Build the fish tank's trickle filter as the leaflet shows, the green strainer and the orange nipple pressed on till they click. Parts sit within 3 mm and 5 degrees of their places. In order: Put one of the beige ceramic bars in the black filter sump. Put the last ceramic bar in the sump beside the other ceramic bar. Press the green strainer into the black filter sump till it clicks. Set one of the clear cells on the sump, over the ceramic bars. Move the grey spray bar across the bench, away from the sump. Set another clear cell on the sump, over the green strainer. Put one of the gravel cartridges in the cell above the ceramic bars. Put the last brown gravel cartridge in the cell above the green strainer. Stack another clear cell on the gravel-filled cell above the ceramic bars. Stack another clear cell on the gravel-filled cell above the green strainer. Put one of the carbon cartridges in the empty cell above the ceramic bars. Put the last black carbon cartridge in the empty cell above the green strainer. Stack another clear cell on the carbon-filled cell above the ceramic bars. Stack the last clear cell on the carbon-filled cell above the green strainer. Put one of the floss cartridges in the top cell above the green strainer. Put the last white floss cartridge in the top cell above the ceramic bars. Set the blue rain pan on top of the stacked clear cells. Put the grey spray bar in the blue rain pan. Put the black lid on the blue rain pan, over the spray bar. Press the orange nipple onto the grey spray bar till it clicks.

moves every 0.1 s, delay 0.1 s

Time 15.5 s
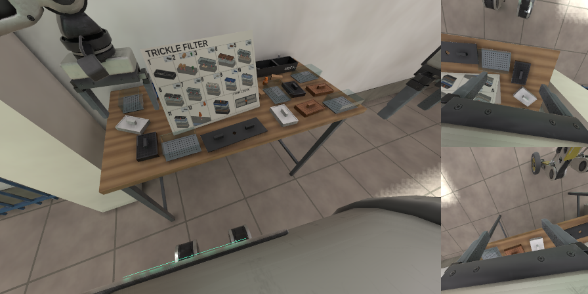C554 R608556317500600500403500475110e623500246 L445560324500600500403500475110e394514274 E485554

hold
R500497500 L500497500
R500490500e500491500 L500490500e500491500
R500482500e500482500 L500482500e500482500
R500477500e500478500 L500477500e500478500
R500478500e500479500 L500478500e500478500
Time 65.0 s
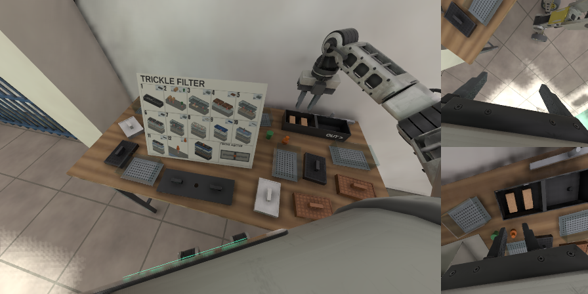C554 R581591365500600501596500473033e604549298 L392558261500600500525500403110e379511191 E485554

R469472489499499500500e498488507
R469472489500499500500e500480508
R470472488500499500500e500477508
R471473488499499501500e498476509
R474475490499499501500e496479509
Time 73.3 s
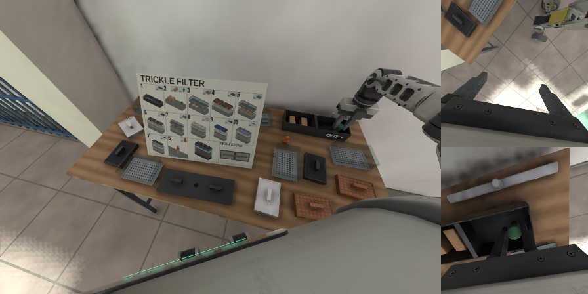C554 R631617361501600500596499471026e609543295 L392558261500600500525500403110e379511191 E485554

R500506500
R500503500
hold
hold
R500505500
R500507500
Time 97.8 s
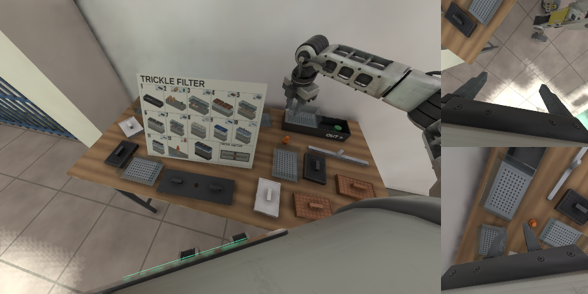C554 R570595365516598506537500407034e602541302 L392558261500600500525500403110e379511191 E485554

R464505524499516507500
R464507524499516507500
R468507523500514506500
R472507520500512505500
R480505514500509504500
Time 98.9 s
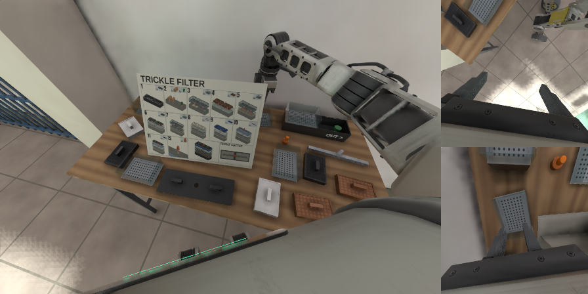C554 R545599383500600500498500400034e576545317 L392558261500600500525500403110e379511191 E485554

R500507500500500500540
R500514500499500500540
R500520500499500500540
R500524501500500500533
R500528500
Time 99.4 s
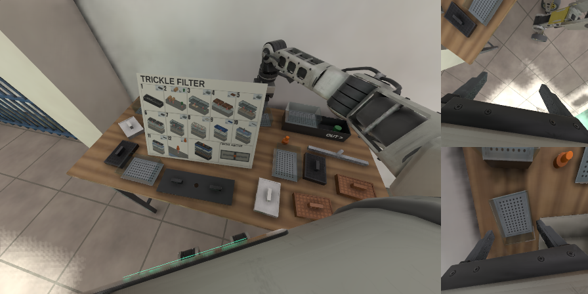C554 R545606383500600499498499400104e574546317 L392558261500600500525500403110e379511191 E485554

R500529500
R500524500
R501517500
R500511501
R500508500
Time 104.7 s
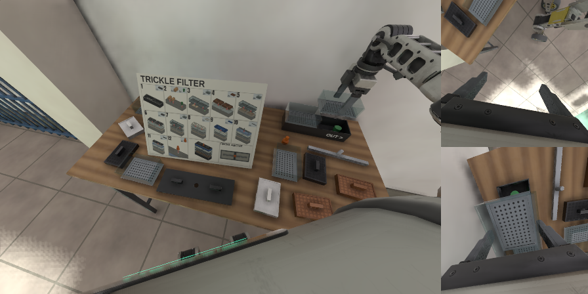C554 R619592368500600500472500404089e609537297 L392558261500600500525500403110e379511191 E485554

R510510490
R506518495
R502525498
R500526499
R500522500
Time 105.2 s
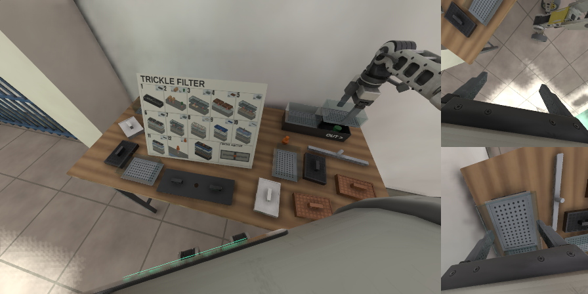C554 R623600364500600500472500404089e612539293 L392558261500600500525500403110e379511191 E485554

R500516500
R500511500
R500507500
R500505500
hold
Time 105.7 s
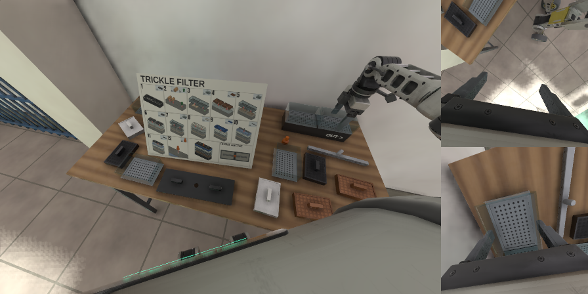C554 R623609363500600500472500404089e610542294 L392558261500600500525500403110e379511191 E485554

hold
R500501500500500500514
hold
hold
hold
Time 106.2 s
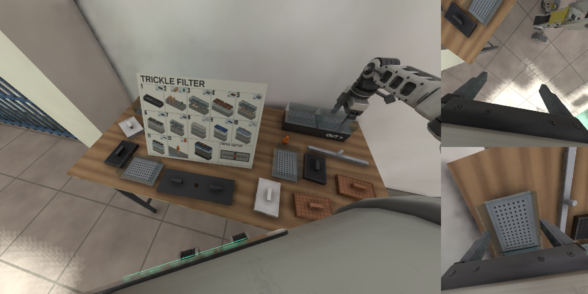C554 R623609364500600500472500404103e610542294 L392558261500600500525500403110e379511191 E485554

R500499500
R500496500
R500491500
R500482499
R500475495
R499472486
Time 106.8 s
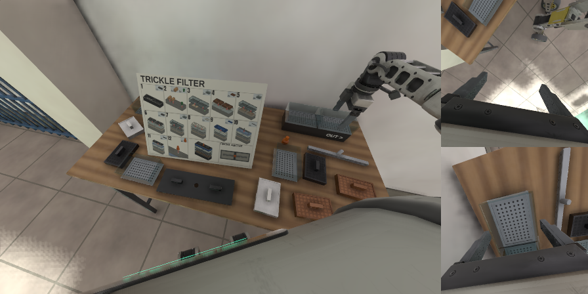C554 R623604363500600500472500404103e611541293 L392558261500600500525500403110e379511191 E485554

R498475475
R498484464500501500500
R497492456
R496498452500501501500
R496502450
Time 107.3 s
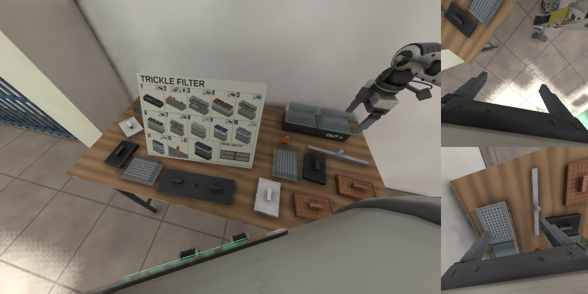C554 R622594346501600501471501404103e622530276 L392558261500600500525500403110e379511191 E485554

R496506450499501501500
R496509450499502501500e504470466
R496513451e502475466
R496515452
R496516454500501500500
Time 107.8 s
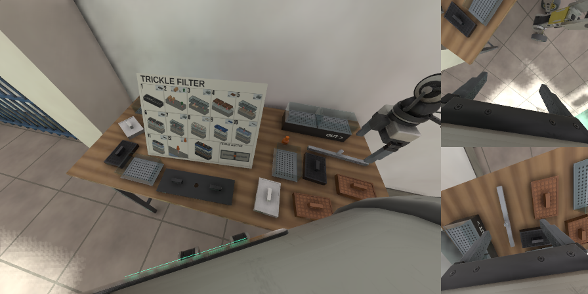C554 R620599319500600500469500405103e627513256 L392558262500600500525500403110e379511191 E485554

R497518456
R497517461499501500500
R497516467
R498511477
R499507487
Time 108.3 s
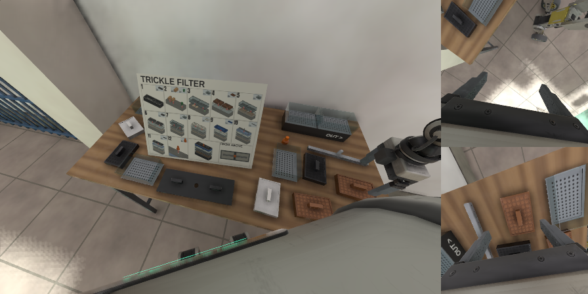C554 R618608298500600500467500406103e625503246 L392558261500600500525500403110e379511191 E485554

R500503495
R500501498
hold
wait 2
R501507500500500500460
R501515500500501500460
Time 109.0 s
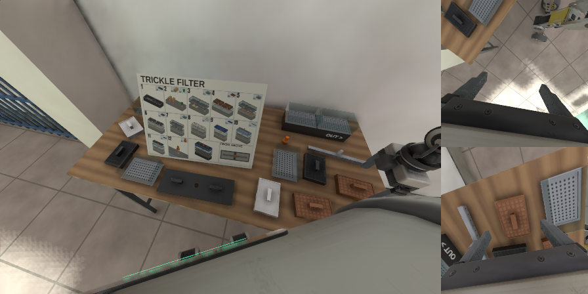C554 R618609295500600500467500405103e624502246 L392558261500600500525500403110e379511191 E485554

R501521499500501500460
R501523499500500500471
R500517500
R500510500
R500505500
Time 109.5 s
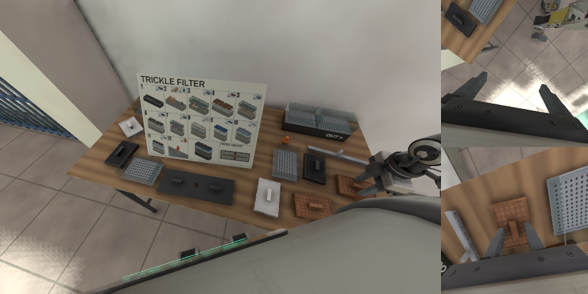C554 R618619295500600500467500406041e626507251 L392558261500600500525500403110e379511191 E485554

R501503500
hold
hold
hold
R500500500500500500460
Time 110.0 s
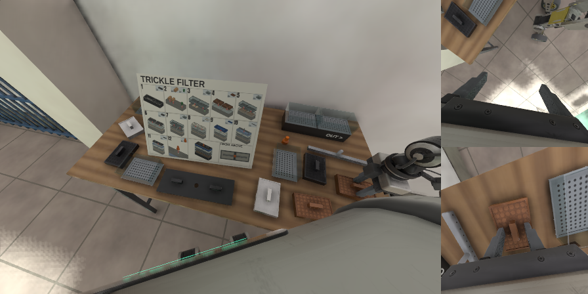C554 R618621295500600500467500406041e626508252 L392558261500600500525500403110e379511191 E485554

R500500500500500500460
R500500500500500500473
hold
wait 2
R500496500
R499491501
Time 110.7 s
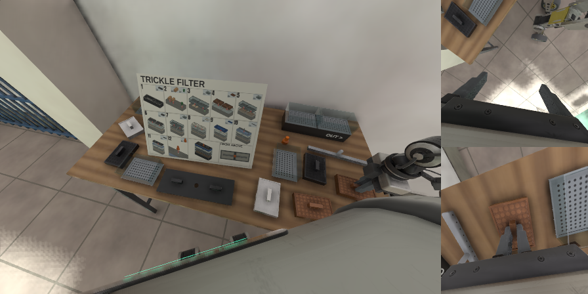C554 R618620295500600500467500406011e626508252 L392558261500600500525500403110e379511191 E485554

R498482505
R497474511e498493489
R494471521e499498494
R490471531e501505501
R487474539500499500500
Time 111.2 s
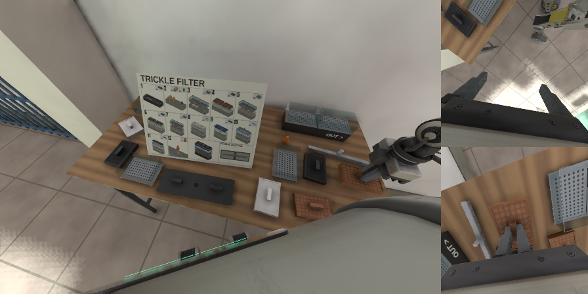C554 R616608302500600500467500406011e625505249 L392558261500600500525500403110e379511191 E485554

R487476543
R486479545
R486481545500499500500
R486483545
R486485545501499500500
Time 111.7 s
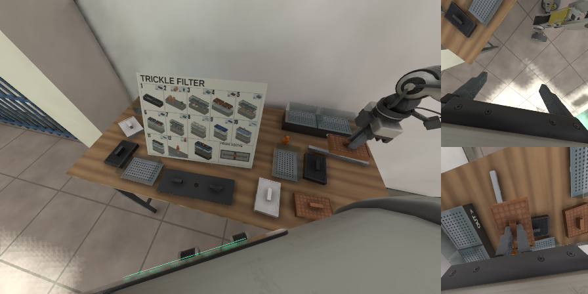C554 R609596326500600499469499405011e626514259 L392558261500600500525500403110e379511191 E485554

R486487545
R486489546
R485492548500499500500
R484494550e476527544
R484497551501499500500e470520547
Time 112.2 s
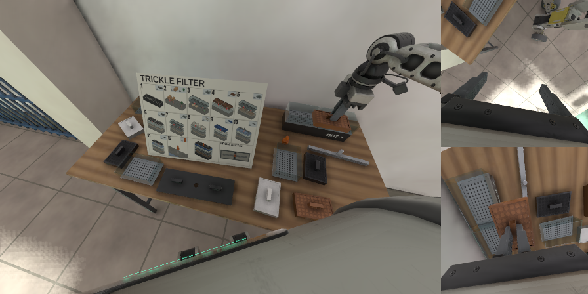C554 R601590351499600499470499405011e621532279 L392558261500600500525500403110e379511191 E485554

R484498552
R485501548501499499500
R488503541501499499500
R492503528
R496502516
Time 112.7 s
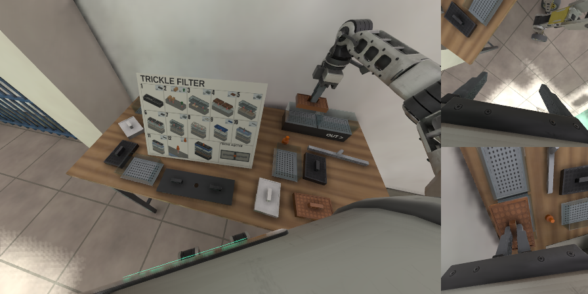C554 R594590376499600499471499404011e602540303 L392558261500600500525500403110e379511191 E485554

R499500508
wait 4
R500500500
hold
hold
R499503494
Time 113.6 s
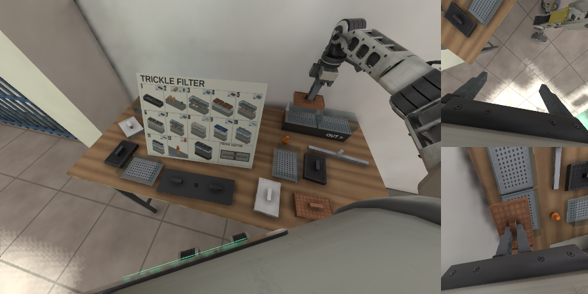C554 R593590379500600500471500404011e598539307 L392558261500600500525500403110e379511191 E485554

R497506488
R497509486
R497512488
R498519492
R499524497
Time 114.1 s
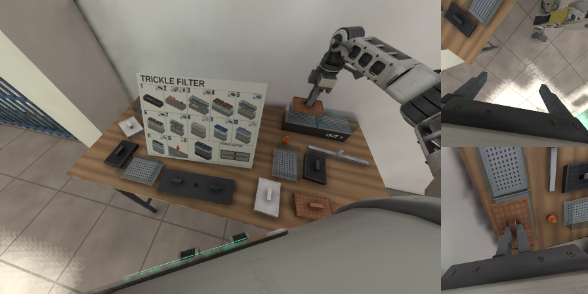C554 R592594374500600500471500404011e602542302 L392558261500600500525500403110e379511191 E485554

R500523500
R500519501
R500514500
R500510500
R500507500
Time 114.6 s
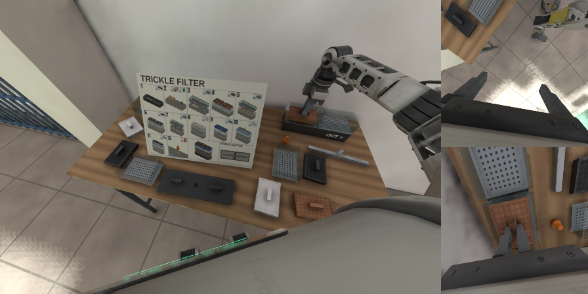C554 R591606373500600500471500404011e602545302 L392558261500600500525500403110e379511191 E485554

R500505500
hold
hold
hold
R500501500500499500525
hold
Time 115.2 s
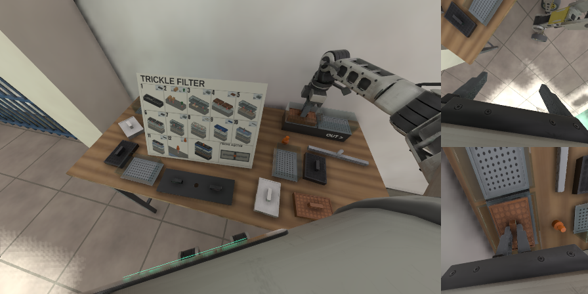C554 R591608373500600500471500404011e601546302 L392558261500600500525500403110e379511191 E485554

R500501500500500500500
hold
R500498500
R500494500
R500486499
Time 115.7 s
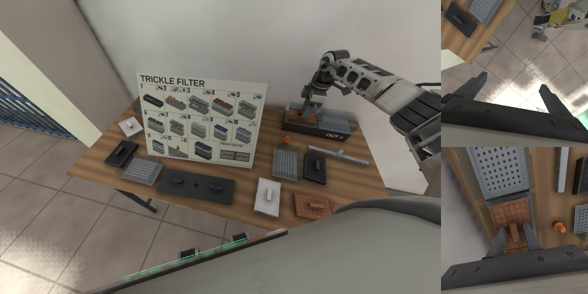C554 R591607373500600500472500404036e601546302 L392558261500600500525500403110e379511191 E485554

R499477496
R498473489501500502500
R496474478501500504500
R495481467501499506500
R493488458502498507500
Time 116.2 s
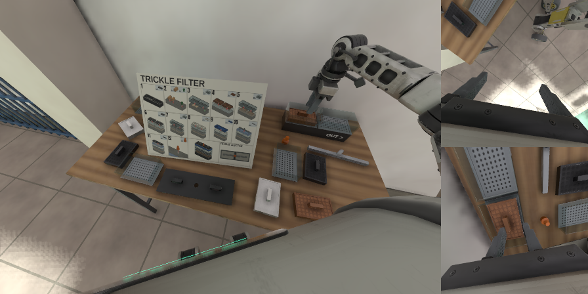C554 R590595366497600501472500404036e608542297 L392558261500600500525500403110e379511191 E485554

R492494452502498508500
R491496450501498508500
R491499450501498508500
R491501451501498509500
R491503450501498509500
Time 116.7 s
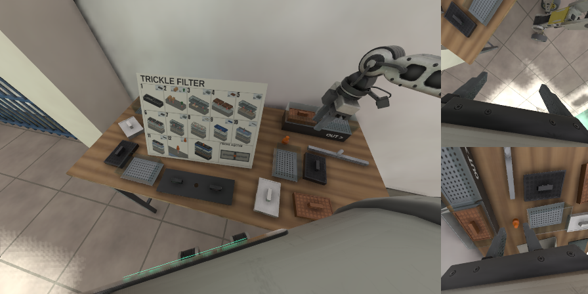C554 R586593340483598505476501403036e623529275 L392558261500600500525500403110e379511191 E485554

R491505450501498509500
R491507451501499509500e502466466
R492509451502499508500e499471467
R492511451502498508500
R491513450501498508500
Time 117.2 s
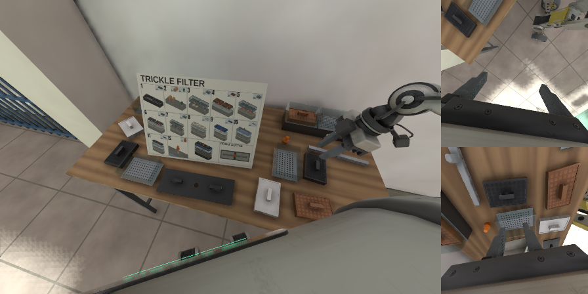C554 R581596313468595508478501402036e626509255 L392558261500600500525500403110e379511191 E485554

R491515451501498508500
R492517453501498508500
R493517456501498508500
R494516461501498507500e499502485
R495513470501499505500e500504487
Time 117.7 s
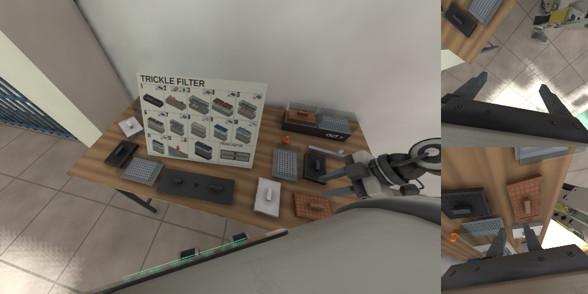C554 R576605288454588509482500402036e624501243 L392558261500600500525500403110e379511191 E485554

R497508480500499503500e500503492
R499504489e500502496
R499502496
hold
R500500500
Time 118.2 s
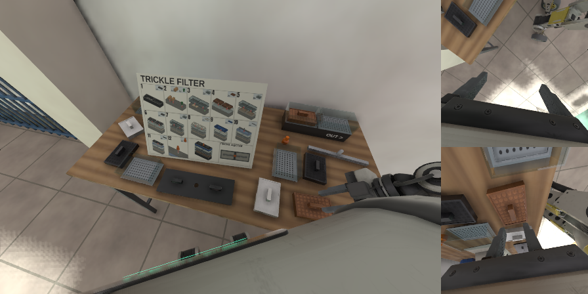C554 R574608280451587509483500402036e624502239 L392558261500600500525500403110e379511191 E485554

hold
hold
R501507500500500500506
R501514500
R500520500
R500522499
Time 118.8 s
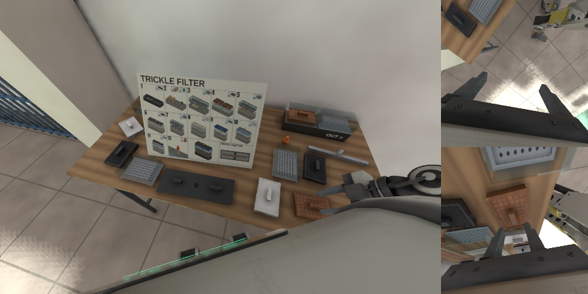C554 R575612280451587509483500402042e625504242 L392558261500600500525500403110e379511191 E485554

R501517499
R501510500
R500506500
R500504500
R500502500
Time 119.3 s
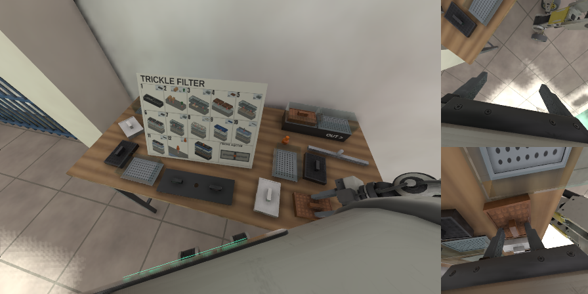C554 R575619280451587509483500401042e626510247 L392558261500600500525500403110e379511191 E485554

R500501500
hold
hold
R500500500500500500460
R500500500500500500460
R500500500500500500466
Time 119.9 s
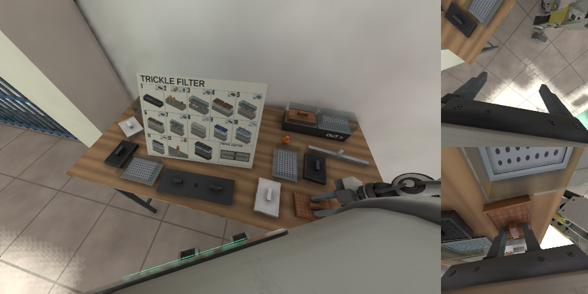C554 R575620280451587509483500401018e626510248 L392558261500600500525500403110e379511191 E485554

hold
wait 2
R500496500
R500491500
R501482501500498500500
R502475503500495500500e496486480
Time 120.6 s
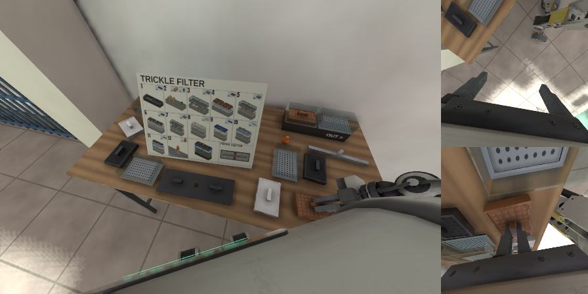C554 R575617280451587508483500401011e626508247 L392558261500600500525500403110e379511191 E485554

R504472507500491500500
R506472511500487500500
R508477513500484501500
R508482514500483501500
R508487514500482500500
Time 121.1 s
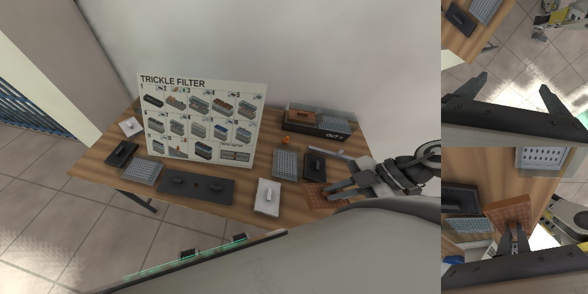C554 R578603285450587497505500400011e624504239 L392558261500600500525500403110e379511191 E485554

R509491515500482500500
R509494515500483500500
R509495514500483500500
R510495514500482500500
R510495514500482500500
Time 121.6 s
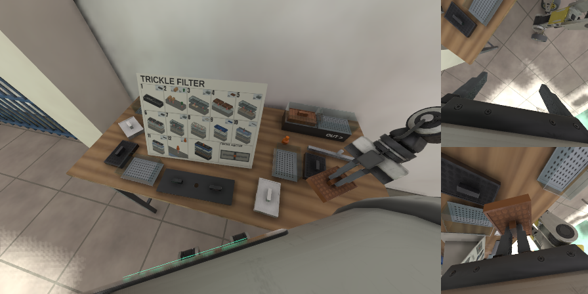C554 R583599293454587481538500408011e626509246 L392558261500600500525500403110e379511191 E485554

R509496514500482500500
R510496514500482500500
R510495515500482500500
R510495515500483500500
R510496515501483500500
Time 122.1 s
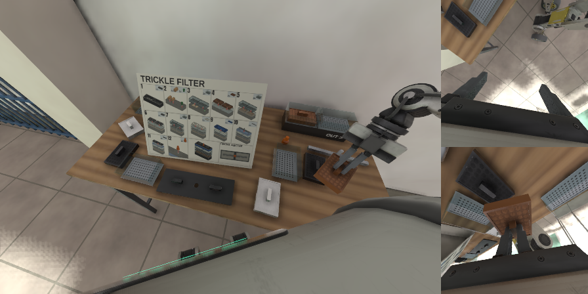C554 R589596301463586466567500426011e627516256 L392558261500600500525500403110e379511191 E485554

R510496515501482500500
R510495515500482500500
R511495515500482500500
R511496515500482500500
R511496515500482500500
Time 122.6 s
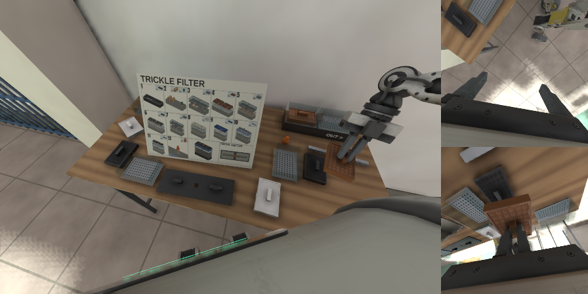C554 R595594309476587456588501453011e626523266 L392558261500600500525500403110e379511191 E485554

R511495515500482499500
R511495516500483499500
R511496516500483500500
R511496516500482500500
R511496515500482500500
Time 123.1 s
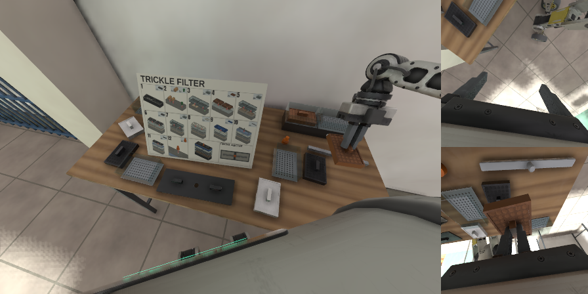C554 R601591317492587450599500485011e623529275 L392558261500600500525500403110e379511191 E485554

R511496516500482500500
R511497516500482500500
R510497517500482500500
R511498517500482499500
R511498517500482499500e493501512
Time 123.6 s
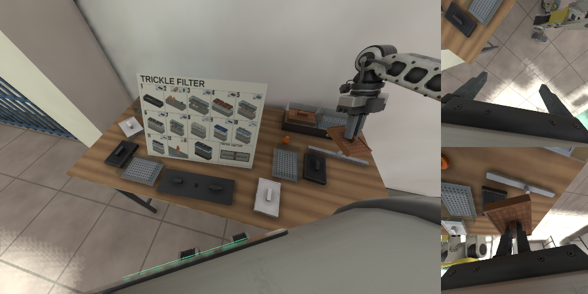C554 R607590326509586451598501519011e619533283 L392558261500600500525500403110e379511191 E485554

R511498516501482500500
R511498517501482500500
R511499517500482500500
R510499518500482500500
R510499518500482500500
